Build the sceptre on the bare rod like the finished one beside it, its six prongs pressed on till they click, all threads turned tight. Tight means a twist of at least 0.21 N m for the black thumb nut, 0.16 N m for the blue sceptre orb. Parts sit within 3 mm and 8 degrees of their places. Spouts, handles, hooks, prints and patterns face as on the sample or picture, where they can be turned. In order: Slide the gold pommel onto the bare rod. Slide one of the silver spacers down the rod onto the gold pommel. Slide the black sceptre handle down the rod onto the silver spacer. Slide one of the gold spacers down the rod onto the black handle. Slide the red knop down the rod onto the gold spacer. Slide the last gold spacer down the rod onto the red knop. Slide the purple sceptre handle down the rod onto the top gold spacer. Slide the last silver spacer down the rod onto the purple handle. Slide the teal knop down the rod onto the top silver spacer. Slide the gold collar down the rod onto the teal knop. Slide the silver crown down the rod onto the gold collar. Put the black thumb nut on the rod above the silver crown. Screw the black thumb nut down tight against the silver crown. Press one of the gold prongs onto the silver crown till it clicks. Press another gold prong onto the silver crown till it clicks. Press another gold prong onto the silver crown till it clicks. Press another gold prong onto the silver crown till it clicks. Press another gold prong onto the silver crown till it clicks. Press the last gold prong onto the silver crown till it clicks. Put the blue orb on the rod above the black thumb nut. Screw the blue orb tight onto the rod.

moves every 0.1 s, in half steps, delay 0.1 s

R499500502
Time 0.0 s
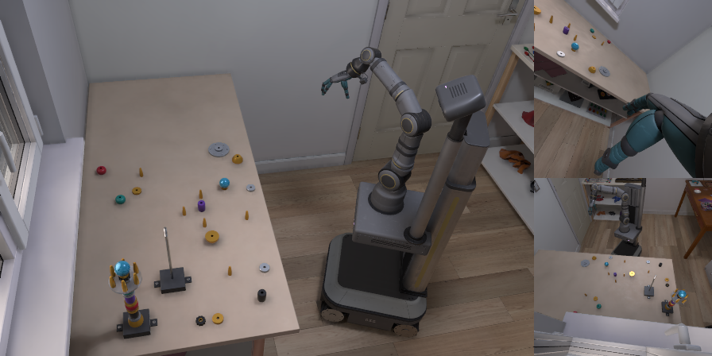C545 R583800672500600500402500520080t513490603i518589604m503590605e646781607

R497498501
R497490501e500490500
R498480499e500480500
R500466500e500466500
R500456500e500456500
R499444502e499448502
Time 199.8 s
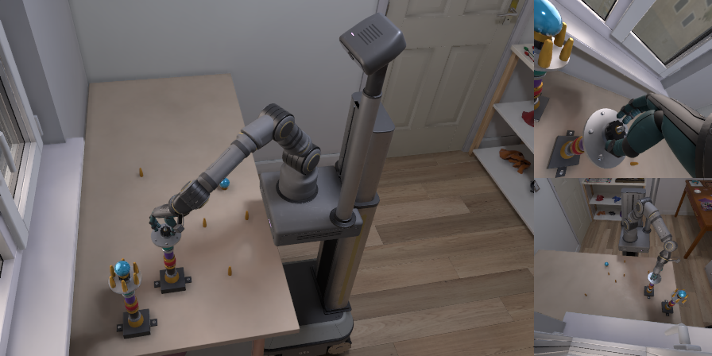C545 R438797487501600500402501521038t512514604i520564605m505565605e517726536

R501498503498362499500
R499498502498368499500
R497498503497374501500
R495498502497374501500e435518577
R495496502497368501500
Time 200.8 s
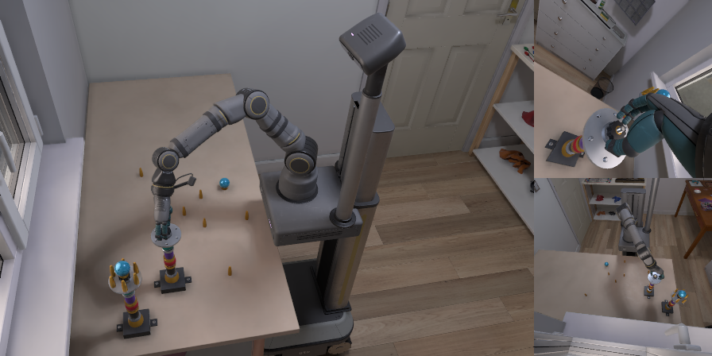C545 R438797487499600502497502400035t512515604i520562605m505563605e498733560

R498502506497404497500t500505500i499495500m500495500
Rt500499500i500495500m500495500
Ri500495500m500495500
R501500503500508500500i500501500m500495500
R499498502500552500500t500504499i499498499m500499499
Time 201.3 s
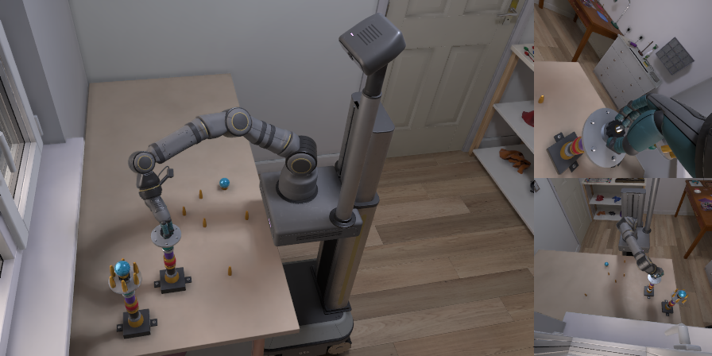C545 R438797487500600500547500412026t512517605i520557606m505557605e485748555

R499498502502596501500t501511498i499495499m500497498
R499498502500630500500t502517496i499492498m500494497
R501500503500644500500i499492498m500493497
R501500503500648500500t502516496m500493498
R501500503500648500500t503516496
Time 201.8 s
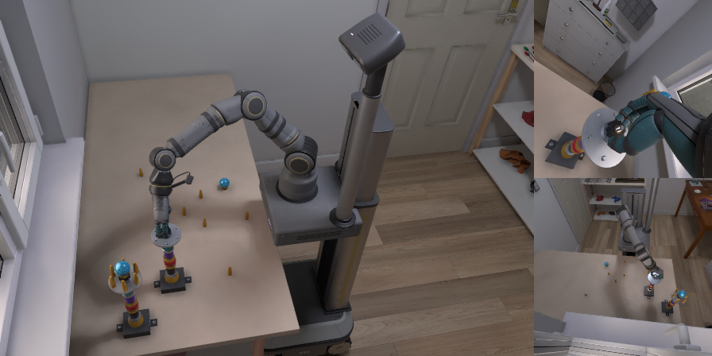C545 R438797487501600501473501404023t511520604i520556605m505556604e501731560

R501500503499642502500
R501498503499634502500
R501498503499628502500
R502498501499628502500
R500498500498632504500
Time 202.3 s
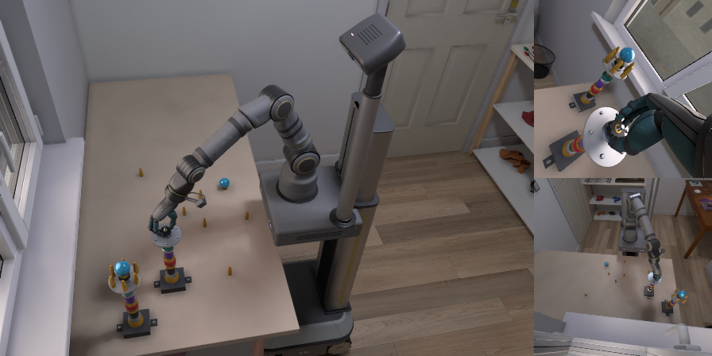C545 R438797488502600501411502454023t511521604i520557605m505556605e516723549

R500498500500640504500
R498498499502646505500
R498498499503650503500
R498498499503650503500
R498498499504650502500
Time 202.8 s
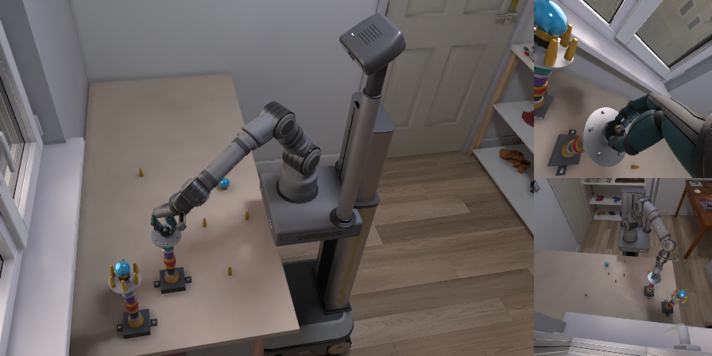C545 R438797488501600499415501553023t511520604i520556605m505556605e515730531

R500498500502626501500t502508498i499496499m500497499
R500498500502584501500t501501500i500501500m500501500
Rt501500500i500502500
Rt501499500i500502500m500501500
Rt501498500i500503500m500501500
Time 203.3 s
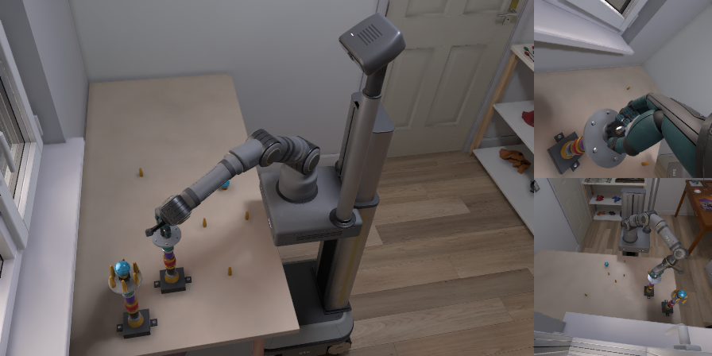C545 R438797487500600499457500590026t511518604i520557605m505558605e507742520

Rt500498500i500503500m500502500
Rt501495500i500506500m500507500
Rt501496500i500505500
Ri500504500
hold
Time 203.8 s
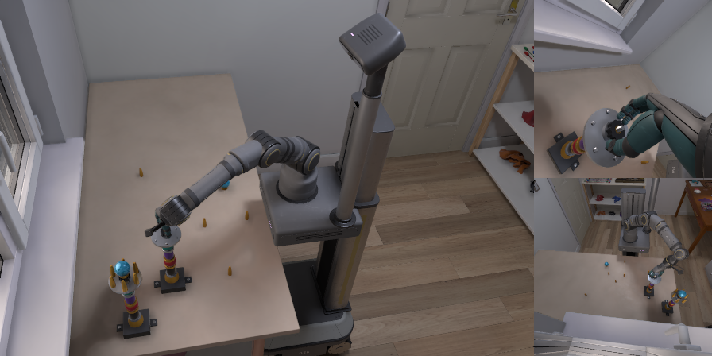C545 R438797487500600500457500590037t512514604i520564605m505564605e507743520

R499498502500480500500
R499498502500438500500
R499498502500396500500
R501498503500368500500
R503500503500356500500
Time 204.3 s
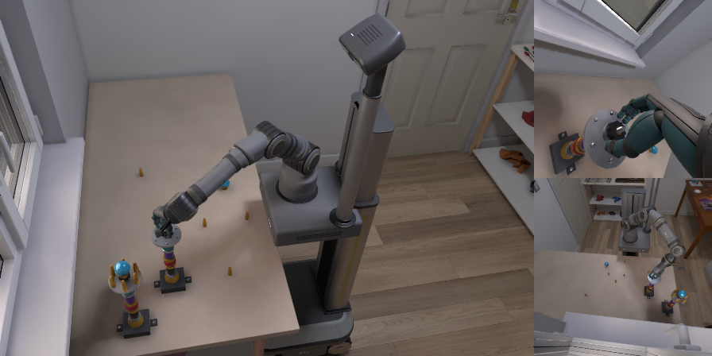C545 R437797487500600500424500565039t512513604i520565605m505565605e513733527

R502500501500352500500
R502500501500354500500
R502498501498358499500
R501498503498364499500
R497498503497370501500
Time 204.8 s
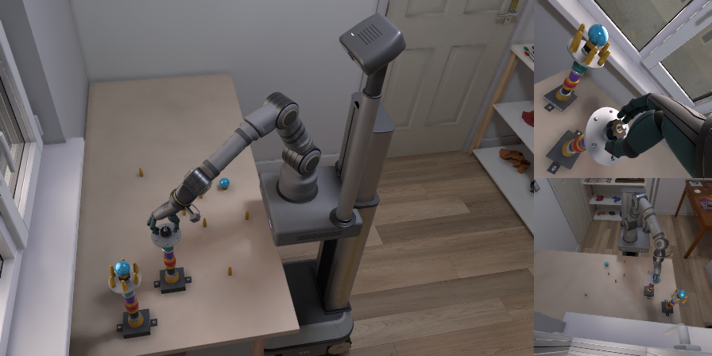C545 R438797487502600501402502483039t512513604i520565605m505565605e519724541

R495498502497374501500e448506574
R493498501497372501500
R494494500496364500500
R496492500494356500500
R496490500494352498500t500501500i500499500m500499500
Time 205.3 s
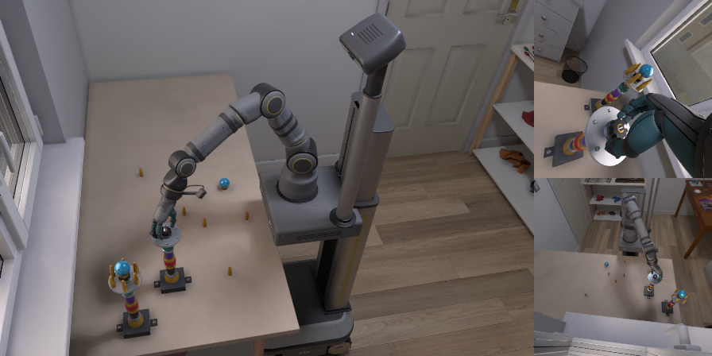C545 R438798487500600503459503409039t512513604i520565605m505565605e505727557

R497492501494350498500t500505500i500495500m500495500
R497496503495352496500
R498500506497382497500t500505500i500495500m500495500
R498502506t500504500i500496500m500495500
R500502504498468499500t500504500i500496500m500495500
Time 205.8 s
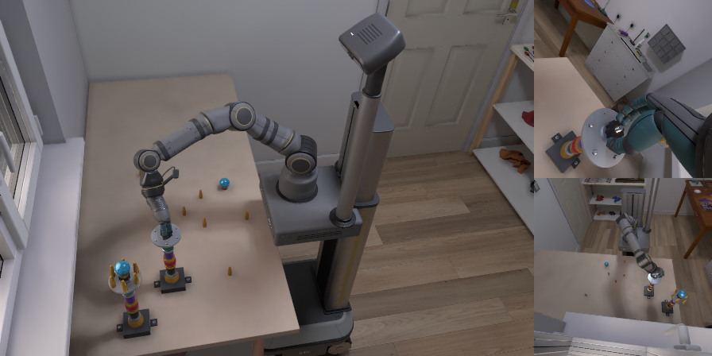C545 R438797487500600501544501410027t513519604i520559605m505559605e486746556

Ri500501500m500495500
R499498502500528500500i500499499m500498499
R499498502500574500500t501509498i499496499m500496498
R499498502500616500500t501514496i499493498m500494497
R501500503500640500500i499494499
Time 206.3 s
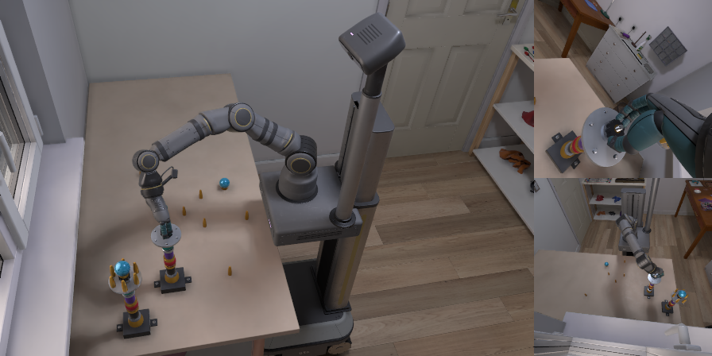C545 R438797487500600501521501402023t512521604i520558605m505556605e491740559

R501500503500648500500t503514496i499493498
R501502503500650500500m500495498
R501500503500644500500
R502500501499636502500i499493499
R502498501497630501500t504513497
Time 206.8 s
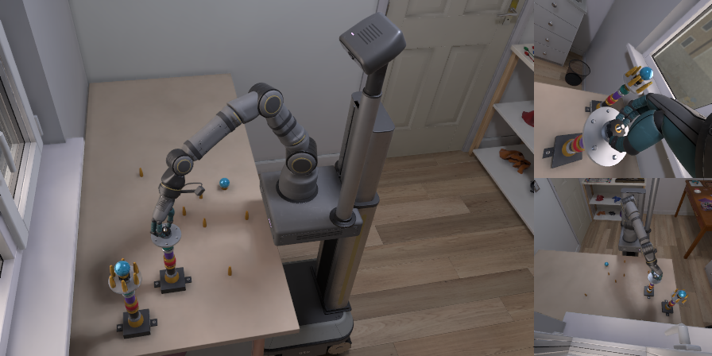C545 R438797488501600502438502421022t511522604i520558605m505556604e508726556

R503498499497628501500
R500498500498630504500
R498498499501636503500
R498498499502644505500
R498496499503648503500
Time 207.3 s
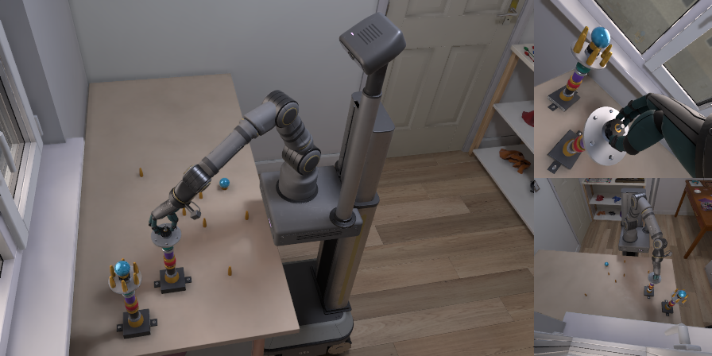C545 R438797488502600499400502506022t511522604i520558605m505557604e518724539

R498498499503650503500
R498498499503650503500t505514496
R498498499504644502500t504511497i499495498m500496499
R501498498504606502500t501504500i500499500m500499500
Rt500501500i500501500m500501500
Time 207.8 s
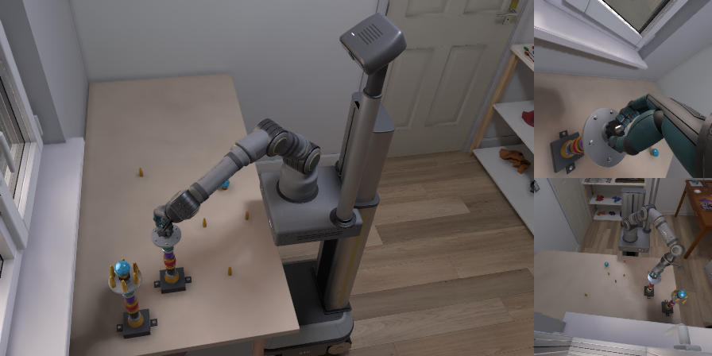C545 R438797488500600499447501585023t510520604i520557605m505556605e509739522

Rt501499500i500502500m500502500
Rt501499500i500502500m500502500
R500498500500502500500t501498500i500503500m500502500
Rt501495500i500506500m500505500
Rt501495500m500505500
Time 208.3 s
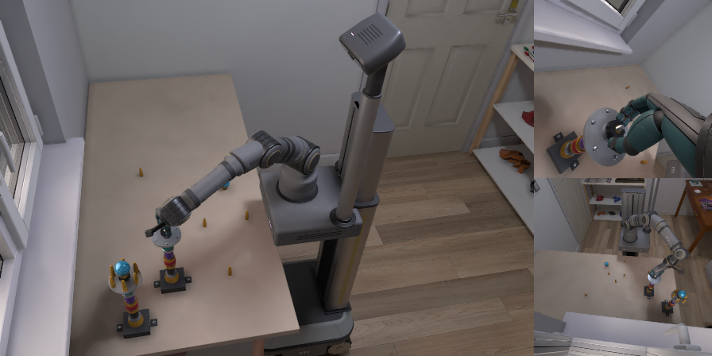C545 R438797487500600500457500590030t511518604i520561605m506560605e508743520

Rt501496500m500504500
R499500502500498500500t501498500
R498500504500464500500m500501500
R498500504500420500500
R501498503498382499500
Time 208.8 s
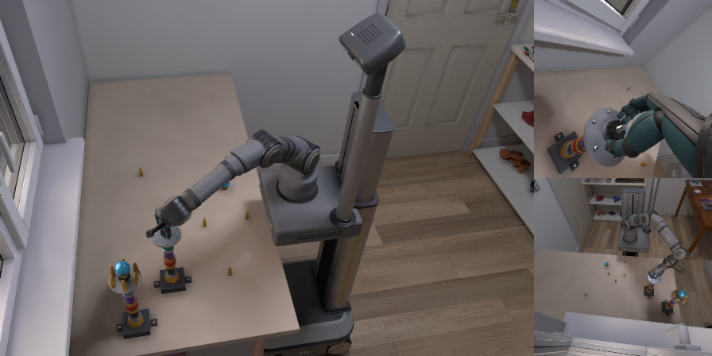C545 R438797487500600500450500587038t512514604i520565605m506564605e508742520

R503498503500360500500
R504498502500354500500
R502500501500352500500
R502500501498358499500
R502500501498364499500
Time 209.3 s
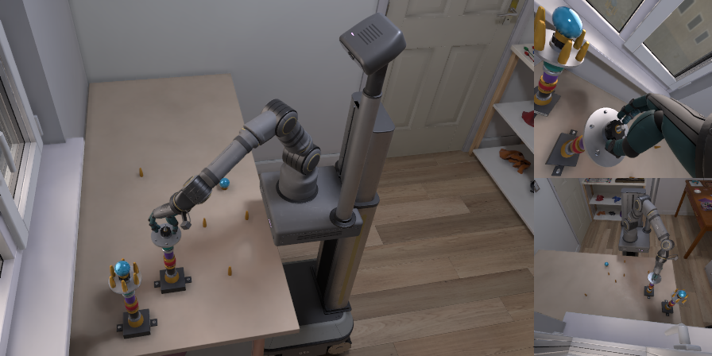C545 R438797487501600501400501504038t512514604i520565605m506565605e519724539

R499498502497370501500
R497498503497374501500
R495498502497376501500e441512573
R493496501497370501500
R494494500496362500500
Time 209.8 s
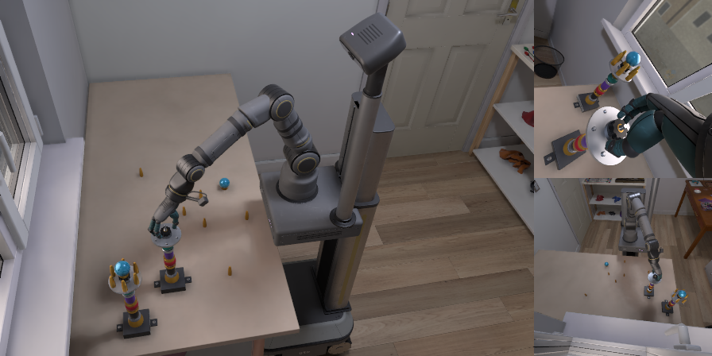C545 R439798487501600503426502433038t512514604i520565605m506565605e516723549

R496492500494354498500
R496490500494352498500t501503500i500498500m500498500
R497492501494350498500t501505500i500496500m500496500
R497496503495358496500i500496500m500496500
R498502506497396497500t500504500i500496500m500496500
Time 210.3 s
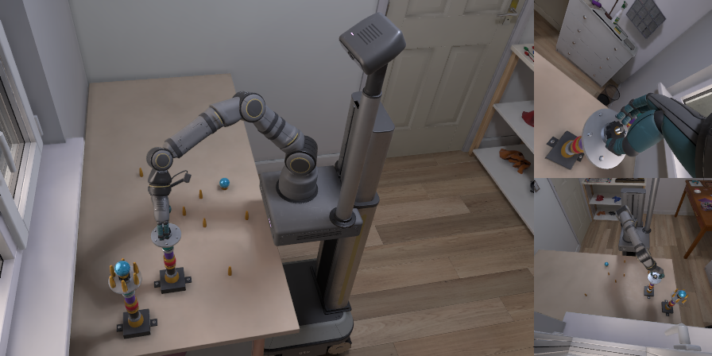C545 R438797487499600502513502401032t513517604i520562605m506562605e495735559

R498504506499440497500t500499500i500496500m500496500
Ri500496500m500496500
R501498503500500500500i500496500m500496500
R500498500500542500500t500501500i500501500m500501500
R500498500500588500500t500506499i500499499m500499499
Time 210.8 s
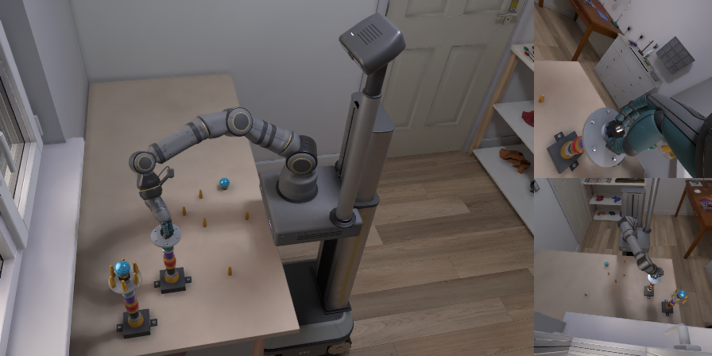C545 R438797487500600500544501410028t513517604i520558605m506557605e487746555

R499498502500624500500t501511498i499496499m500496498
R503498503500642500500t501517496i499492499m499493498
R501500503500648500500i499493499
R501502503500648500500m500493498
R501500503499642502500t504515496i499493498m500492498
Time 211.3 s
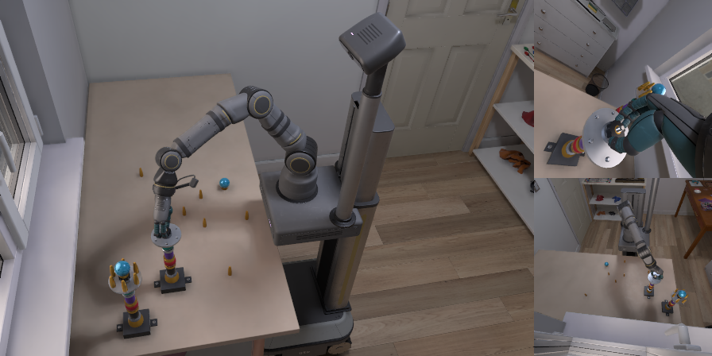C545 R438797487501600502467502406023t511520604i520556605m505556604e501730559

R501500503497634501500
R501498503497630501500
R502498501497628501500
R500498500501632503500
R500498500503638503500
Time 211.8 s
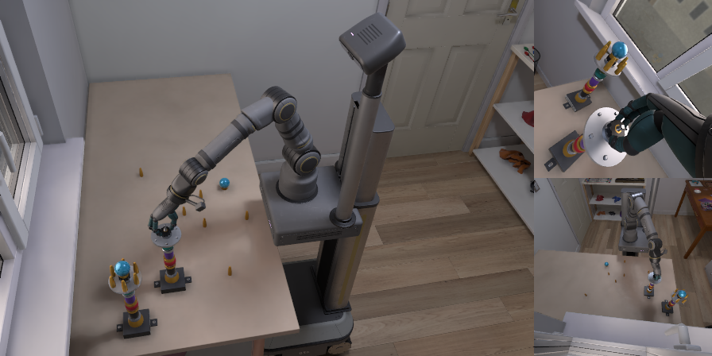C545 R438797487502600499403502475023t511522604i520557605m505557605e519723544

R500498500503644503500
R498498499503648503500
R498498499503650503500
R500498500504652502500
R501498498504634502500t502509498i499495499m500495498
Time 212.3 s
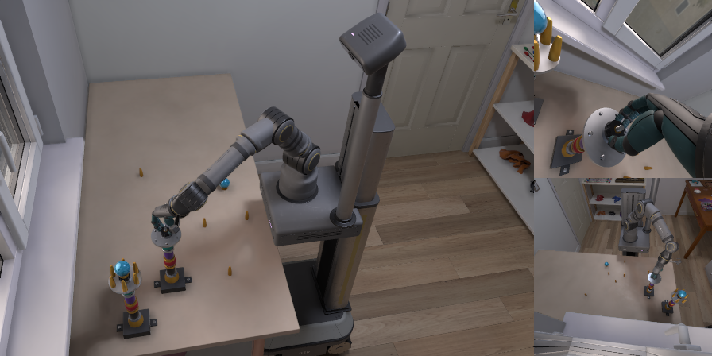C545 R438797487501600499425501566023t512520604i520556605m505556605e513733527

R503498499502592501500t501502500i500499500m500499500
R503498499502548501500t501500500i500502500m500501500
Rt501499500i500502500m500501500
Rt501498500i500503500m500502500
Rt501497500i500503500m500502500
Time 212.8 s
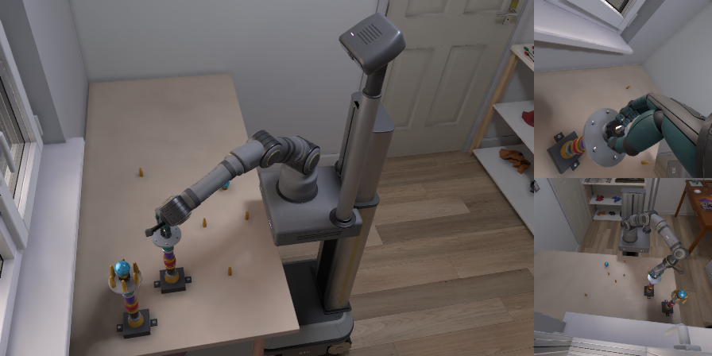C545 R438797487500600500457500590027t512519604i520559605m505558605e508742520

Rt501495500i500506500m500507500
hold
Rm500504500
R499500502500486500500
R497500501500448500500
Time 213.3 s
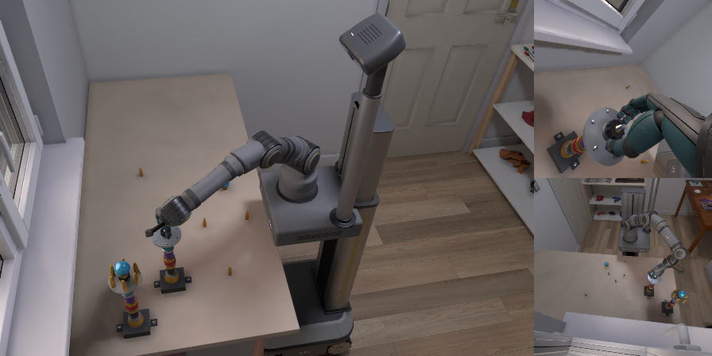C545 R438797487500600500457500590038t513514604i520565605m505565606e508743519

R497498501500404500500
R498498504500372500500
R502498505500356500500
R503498503500352500500
R504500502500354500500
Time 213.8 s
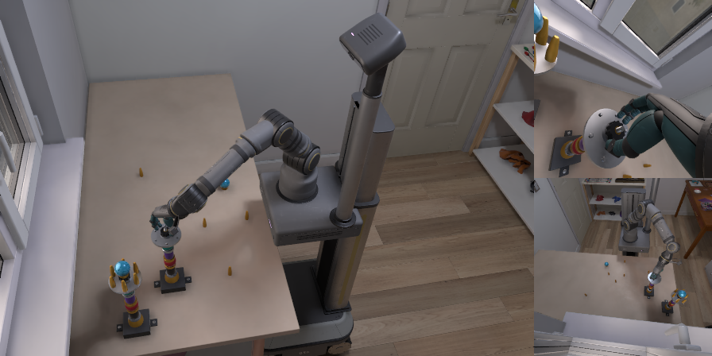C545 R438797487501600500410501543038t513514604i520565605m505565606e515730529

R502500501498360499500
R500500500498368499500
R497498501497374501500
R495496502497378501500
R495496502497378501500
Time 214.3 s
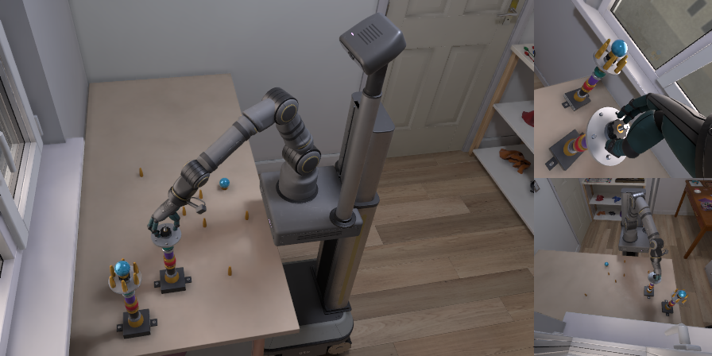C545 R439798487501600502415502448038t513514604i520565605m505565606e517723547

R495496502497370501500e413534574
R496494500496362500500
R496492500494354498500
R496492500493350497500t500504501i500496500m501495500
R496494500495350496500i500495500
